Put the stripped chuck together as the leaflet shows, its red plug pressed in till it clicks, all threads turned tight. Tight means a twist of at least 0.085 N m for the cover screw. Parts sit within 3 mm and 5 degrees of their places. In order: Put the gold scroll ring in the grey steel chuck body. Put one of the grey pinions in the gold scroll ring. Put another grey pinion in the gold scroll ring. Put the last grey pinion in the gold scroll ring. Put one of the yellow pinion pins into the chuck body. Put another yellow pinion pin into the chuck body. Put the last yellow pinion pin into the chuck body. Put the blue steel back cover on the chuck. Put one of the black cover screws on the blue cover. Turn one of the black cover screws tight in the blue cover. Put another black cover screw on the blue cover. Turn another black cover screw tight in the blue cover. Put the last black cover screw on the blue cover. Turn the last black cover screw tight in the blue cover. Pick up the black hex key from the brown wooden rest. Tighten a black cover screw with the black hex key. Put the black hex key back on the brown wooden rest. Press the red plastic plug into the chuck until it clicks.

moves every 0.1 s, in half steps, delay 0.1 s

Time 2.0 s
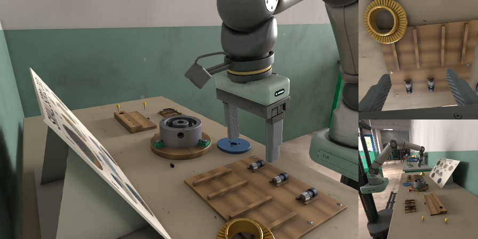C520 R531550346514598513450496586080e589477402

R481550410505500494500
R483548428505500494500
R489546451
R493546473
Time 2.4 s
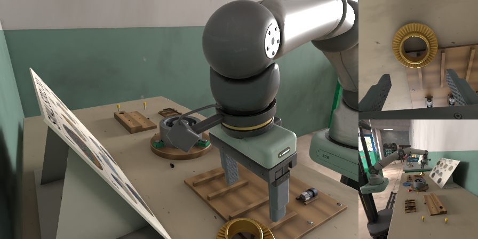C520 R528561328519597518449494586080e580500385

R497530490500500500500
hold
hold
hold
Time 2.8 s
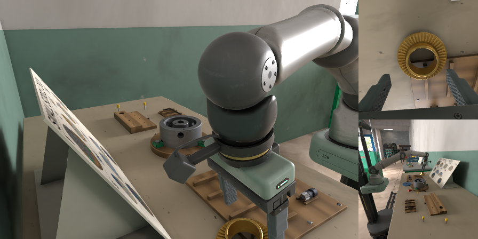C520 R527566326519596518449494586080e578508381

hold
R495516506
R493532511498500500500
R493542511
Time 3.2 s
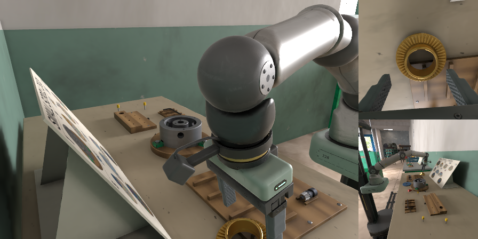C520 R527567326519597518449494586080e578507381

R495542508
R496538504
R498528502
hold
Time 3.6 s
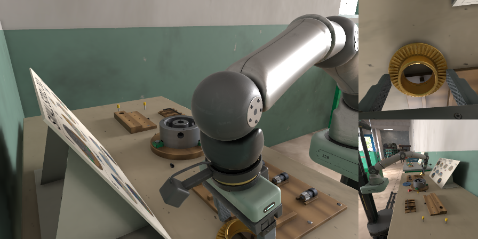C520 R525577328519597517449495586080e576508382

R500504500
hold
hold
R500500500500500500460
R500500500500500500460
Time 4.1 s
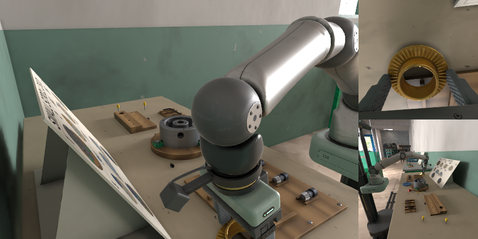C520 R525578328519597517449495586080e576508382

R500500500500500500460
R500500500500500500460
R500496502500500500490
R499478506500500502490
R496454516500500502490
